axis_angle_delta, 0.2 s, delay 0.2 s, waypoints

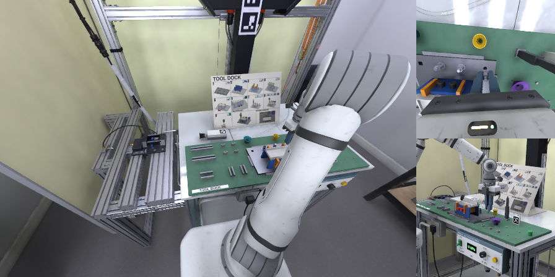R 429 -333 71, 0 0 -100, 18 -98 0, 13. Camera 5 137 562, 71 -12 -70, -16 -99 0

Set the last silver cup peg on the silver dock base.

position: 0.1 0.1 -1.1; rotation: 0.01 -0.19 0.98 0.5; gripper: 0.0
